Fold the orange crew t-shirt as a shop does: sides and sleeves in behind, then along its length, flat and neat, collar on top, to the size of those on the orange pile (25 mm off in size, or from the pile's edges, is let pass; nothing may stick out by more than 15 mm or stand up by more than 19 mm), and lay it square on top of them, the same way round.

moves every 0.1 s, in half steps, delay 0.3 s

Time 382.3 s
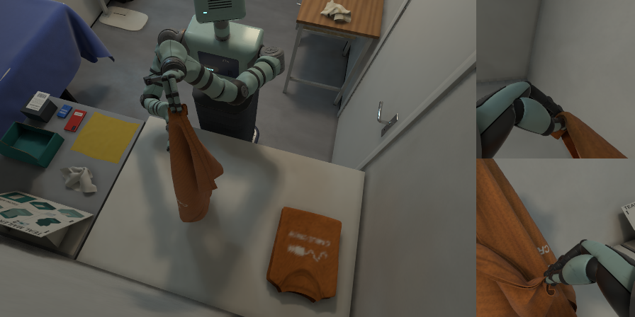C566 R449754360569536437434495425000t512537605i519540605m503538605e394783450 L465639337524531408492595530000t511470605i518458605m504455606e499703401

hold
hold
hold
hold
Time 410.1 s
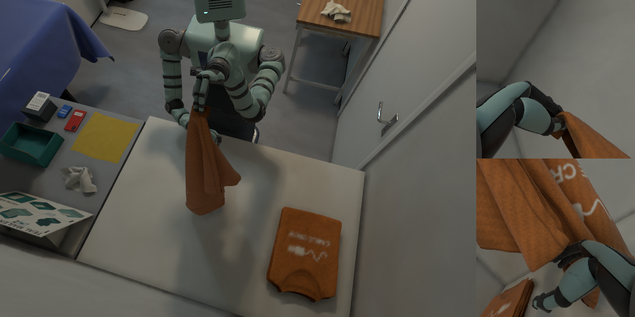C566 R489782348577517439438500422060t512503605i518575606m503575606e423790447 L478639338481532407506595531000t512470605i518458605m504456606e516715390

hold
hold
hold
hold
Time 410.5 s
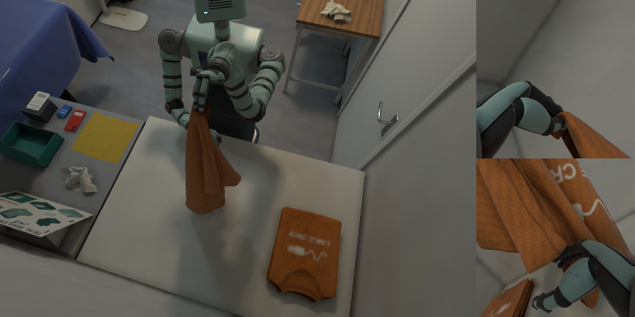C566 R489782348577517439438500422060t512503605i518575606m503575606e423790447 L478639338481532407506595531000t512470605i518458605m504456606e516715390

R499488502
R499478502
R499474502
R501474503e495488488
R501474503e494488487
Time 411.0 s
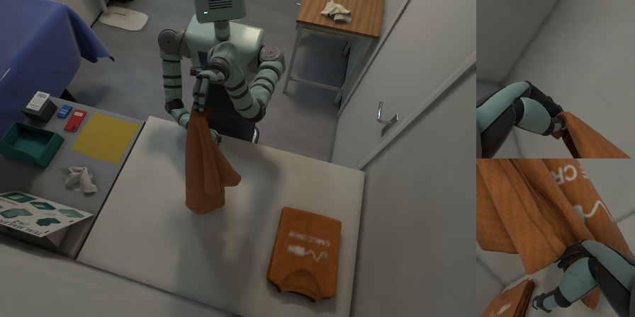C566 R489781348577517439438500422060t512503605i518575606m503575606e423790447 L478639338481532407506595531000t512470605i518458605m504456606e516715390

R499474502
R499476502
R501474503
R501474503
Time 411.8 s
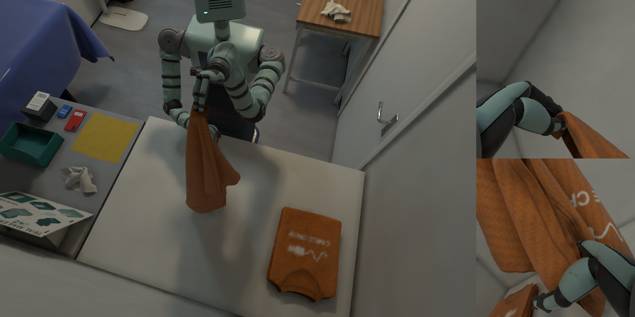C566 R489771347577517439438500422060t512503605i518575606m503575606e422786444 L478639338481532407506595531000t512470605i518458605m504456606e516715390

hold
hold
hold
hold
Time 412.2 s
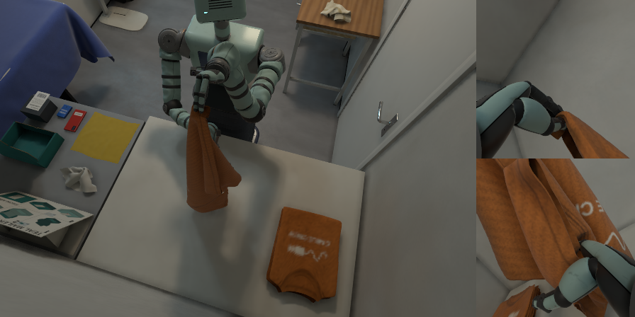C566 R489768347577517439438500422060t512503605i518575606m503575606e422785442 L478639338481532407506595531000t512470605i518458605m504456606e516715390

hold
hold
hold
R499496502
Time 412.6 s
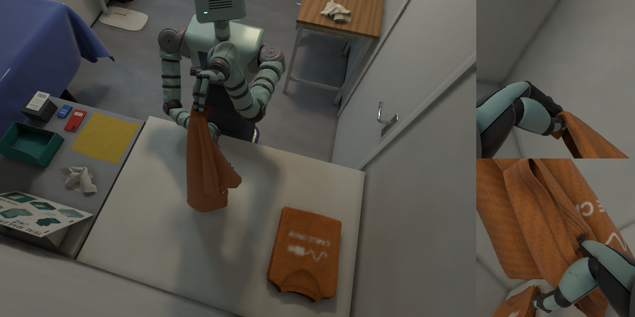C566 R489768347577517439438500422060t512503605i518575606m503575606e422785442 L478639338481532407506595531000t512470605i518458605m504456606e516715390

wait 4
Ri500501500m500499500
R496496502t500504500i500497500m500495500
R495496501
R495496501t500504500m500495500
R495496501t500504500i500497500m500495500
R495496501t500504500i500497500m500495500
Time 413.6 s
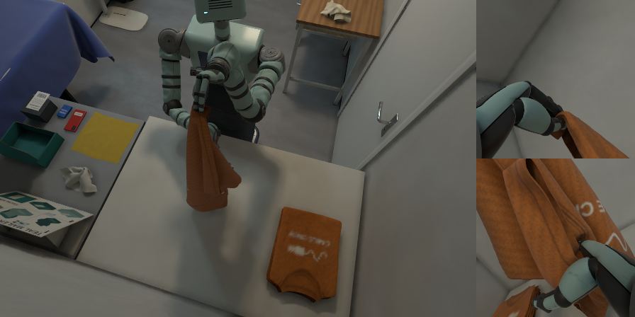C566 R489768347577517439438500422058t512504605i518575606m503574606e422785442 L479639338481532407506595531000t512470605i518458605m504456606e516715390

Rt500504500i500497500m500494500
R496496502t500504500i500496500m500494500
R495496501t500504500i500496500m500494500
R495496501t500504500i500496500m500494500
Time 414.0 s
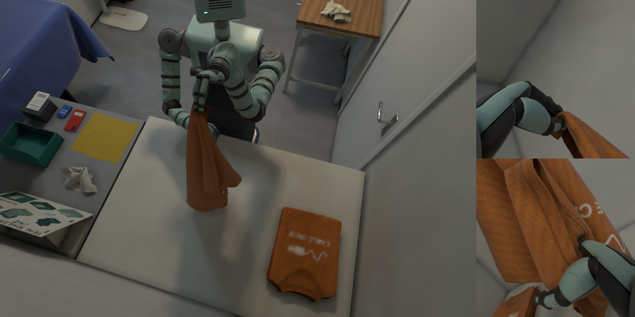C566 R488767347577517439438500422048t512509605i518571606m503568606e421785442 L478639338481532407506595531000t512470605i518458605m504456606e516715390

R495496501t500504500i500495500m500494500
R495496501t500504500i500495500m500494500e493494496
R495496501t500504500i500494500m500494500e493494496
Rt500505500i500494500m500494500e495496497
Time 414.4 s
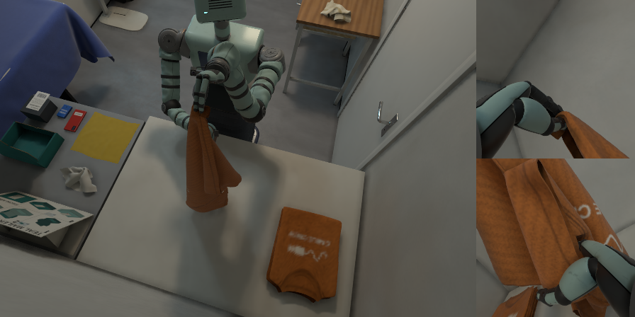C566 R487767347577517439438500422039t513513605i518567606m503561606e420785442 L478639338481532407506595531000t512470605i518458605m504456606e516715390

R496498502t500505500i500493500m500494500
R496496502t500505500i500493500m500494500 Li495529481
Rt500505500i500493500m500494500
R499496502499502502500t500505499i500493499m500493499
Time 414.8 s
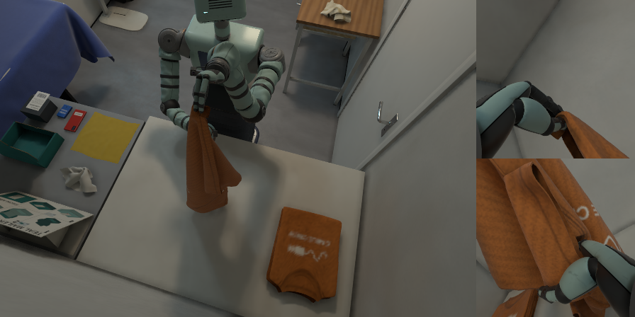C566 R486767346577517439438500422028t513517605i518561606m503554606e419784442 L478639338481532407506595531000t512470605i518458605m504456606e516715390

Rt500505499i500493499m500493499
R500496504500500500500t500505500i500494500m500494500
Ri500495500m500495500
R499498502t500504500i500495500m500496500
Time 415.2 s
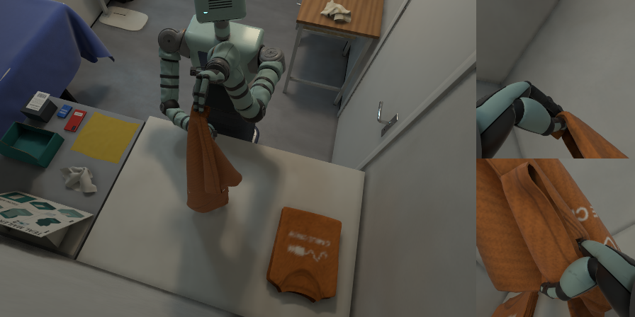C566 R485767346577517438437500422013t513523605i518552606m503546606e419784442 L478639338481532407506595531000t512470605i518458605m504456606e516715390

Rt500505500i500494499
Rt500506500i500494499
Rt500507500i500494499
Rt500503499i500494498
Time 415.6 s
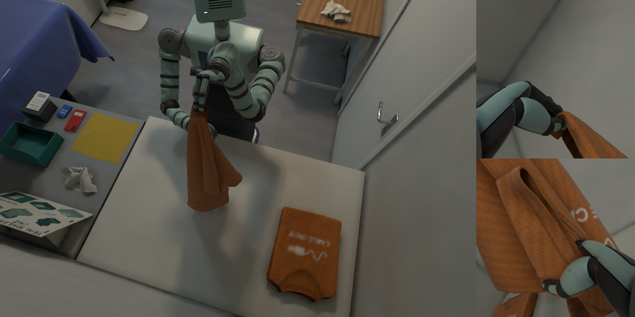C566 R485767346577517438437500422003t513527605i518546606m503540606e419785442 L478639338481532407506595531000t512470605i518458605m504456606e516715390

Rt501514496i499492497m501495497
Rt502524491i498487494m501492495
Rt504531487i497484492m501490494
Rt504531487
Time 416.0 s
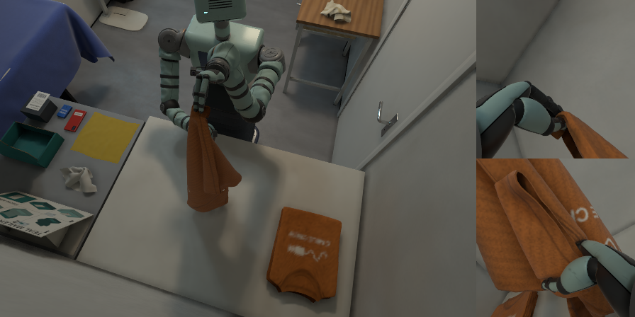C566 R485767346577517438437500422001t512527606i519542606m503540606e419785442 L478639338481532407506595531000t512470605i518458605m504456606e516715390

hold
hold
hold
hold
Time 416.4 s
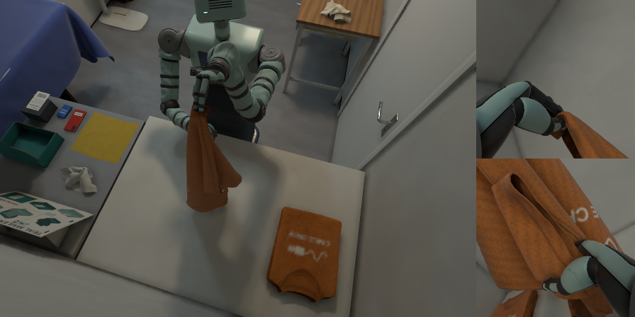C566 R485767346577517438437500422000t512528606i517541605m504539606e419785442 L478639338481532407506595531000t512470605i518458605m504456606e516715390

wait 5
R478486515502500504500
R457476526502498508500 L502496504500498500500
R448474530502498508500e442492504
R446474529504498509500 L500496504
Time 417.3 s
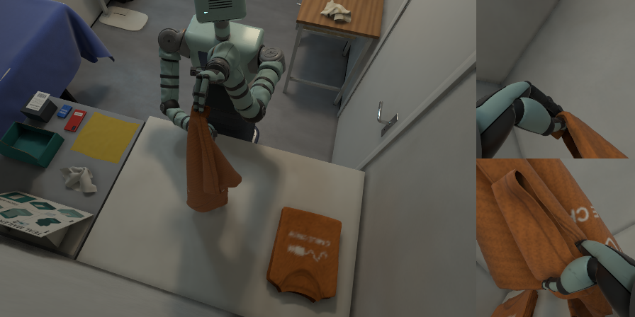C566 R485767347577518438437500422000t512528606i518542605m505539606e419785442 L479639338481532407506595531000t512470605i518458605m504456606e516715390

R449472528503498511500
R451472529503498511500 L502496504
R451474529504498509500e444482509 L505496503
R452472528503498511500 L505496503
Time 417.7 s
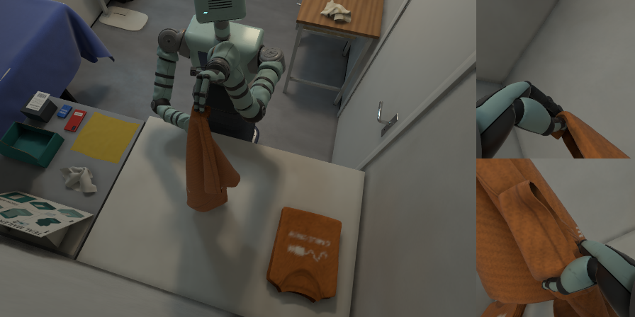C566 R473762353576525440438497421000t512528606i518542605m505539606e408784444 L479639338482532407506595532000t512470605i518458605m504456606e516715390

R453462521501498514500 L507496504500498500500
R453454514498500520500 L510498503
R454450513499502522500 L510498503
R455448514499502522500e457452491 L512496503
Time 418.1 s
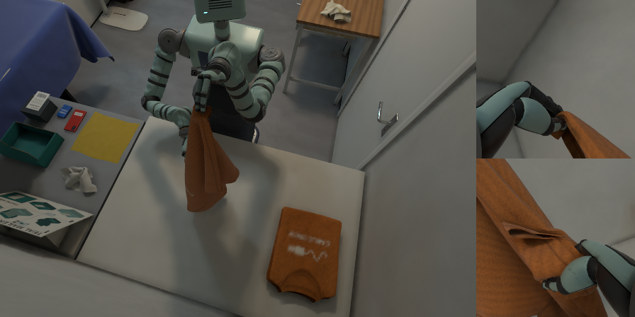C566 R463757358574532441440494420000t512528606i518542605m505539606e397780446 L480639338482532407506595532000t512470605i518458605m504456606e516715390

R457446515496502523500e456448493 L514496504
R457448515498500524500 L511496504
R455450514499500522500 L511496504
R455448514497502521500 L511496504
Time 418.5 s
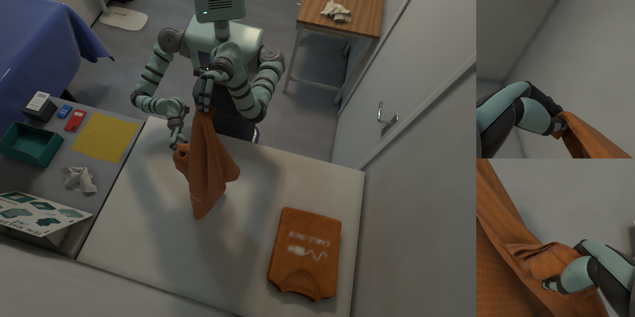C566 R452747361567543440441483421000t513528606i518542605m505539606e387772445 L482639338482532407506595532000t511470605i518458605m504456606e517715390

R458448513497502521500 L511496504503500499500
R458450513499502522500 L512496503
R458450513498502524500 L512496503
R458448513498502524500 L511496504
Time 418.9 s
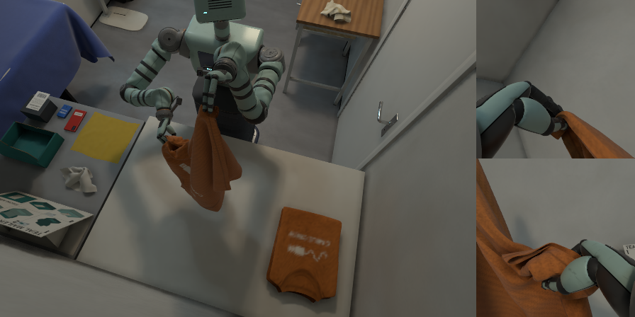C566 R441736364559553439444472422000t513528606i518542605m505539606e378761445 L484639338482533407506595532000t512470605i518458605m504456606e518716389

R457448515499502522500 L511496504
R457450515497502521500 L512496503
R458450513497502521500 L512498503
R458448513497502521500 L511498504
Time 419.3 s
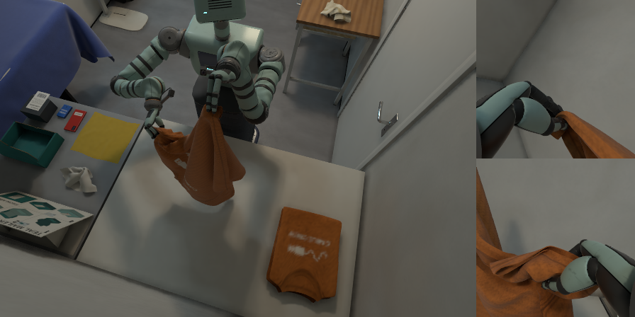C566 R433727366549561437448463423000t513528606i518542605m505539606e372750446 L486639338482534407506594533000t512470605i518458605m504456606e519715389

R464444511494504522500 L512498503502500501500
R471438511492506523500 L514502504
R473436510491508520500 L514504504
R473436510489508519500 L512504503
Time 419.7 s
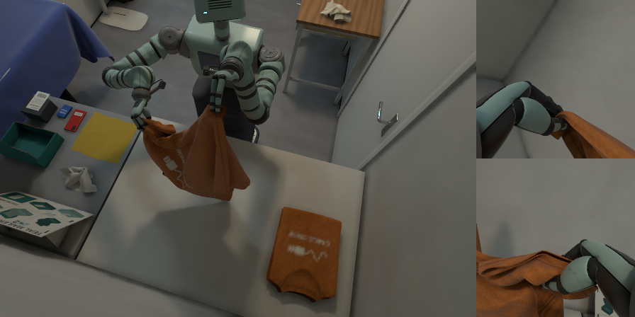C566 R421715368536567435455452425000t513528606i518542605m505538606e366740450 L488639338482534407506594533000t512470605i518458605m504456606e520716389

R473436510488508521500 L512502503501500498500
R473436510490508522500 L511502504
R473436510491508520500 L513502505
R473438510489508519500 L514504504
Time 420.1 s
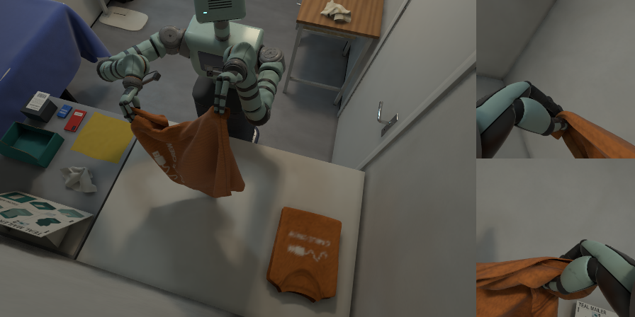C566 R414702370521566428459439432000t513529606i518542605m505538606e364732451 L491641338482534408506594534000t512470605i518458605m504456606e520717388

R474438508488508521500 L512504503502500501500
R473436507488508521500 L512504503
R473436510488506521500 L512504503
R473438510488506521500 L512502503
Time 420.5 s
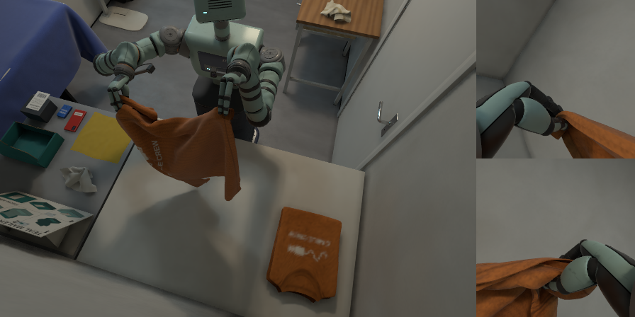C566 R407688371507563423466429439000t513529606i518542605m505538606e364724453 L493642338483535408507594534000t512470605i518458605m504456606e522718388

R473438510491508520500 L511502504
R473436510489508519500 L513506505503500499500
R478436506488506516500e502476504 L516520504
R484436504489506512500e507472500 L516536504504500500500
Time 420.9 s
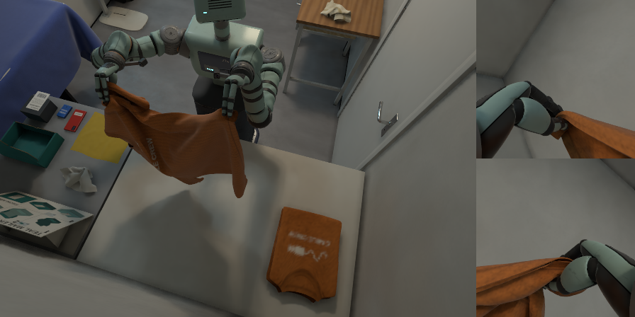C566 R400675372493557418475419446000t513529606i518542605m505538606e363718454 L495643338482535408507594535000t512470605i518458605m504456606e523720387

R485434503490506510500 L517544503507500500500
R485432503490506510500 L515544502508500498500
R486434504488506509500 L517544503
R485434505488504509500 L516544504505500499500
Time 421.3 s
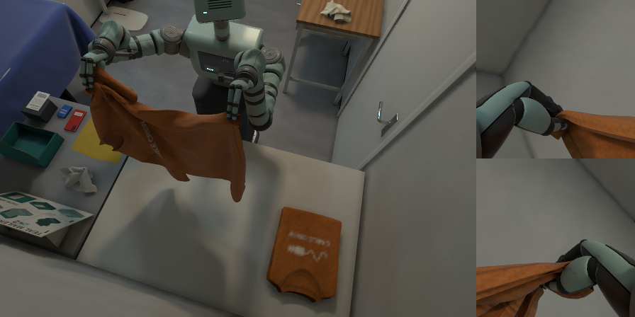C566 R395661373483549415482413454000t513529606i518542605m505538606e364712455 L498650339482538409507592537000t512470605i518458605m504456606e523724387

R484434504489504512500 L516544504507500500500
R486438504490506510500 L516540504507500500500e511532502
R494462503493504505500 L510522503505500499500
R500484504
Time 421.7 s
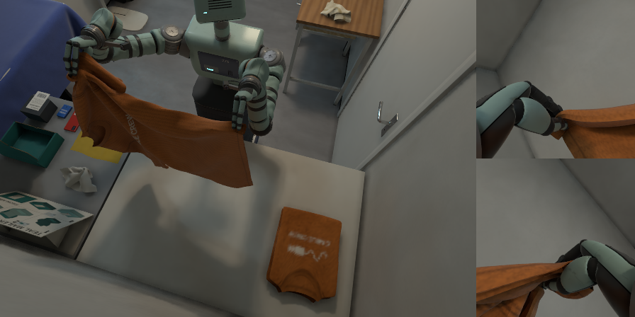C566 R390647373476541412487409461000t513529606i518542605m505538606e367706453 L501660339483542411508591542000t512470605i518458605m504456606e524733387

R501496503497500501500
hold
hold
hold
